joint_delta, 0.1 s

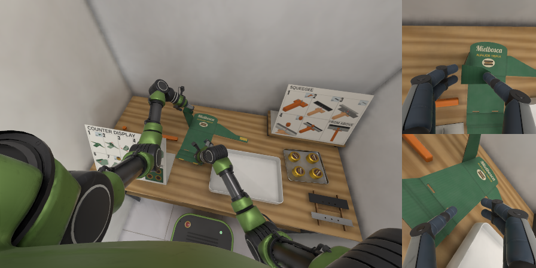R joints -36 2 94 21 -70 55, 517 93 106, 72 17 -68, 62 -60 51, 44, tips 0 -31 146, 12 30 147, -12 30 147. L joints 11 30 69 48 -92 68, 711 239 177, 38 -11 -92, -13 -99 6, 45, tips 0 35 146, 12 -28 147, -12 -28 147. Torso joints 751. Base. Head 12 58. Camera 102 16 922, 52 11 -85, 21 -98 0

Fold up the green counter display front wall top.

R458471528479470465501t500500500i500500500m500500500 L467462628427437591505t500501500i500496500m500496500 B500500500
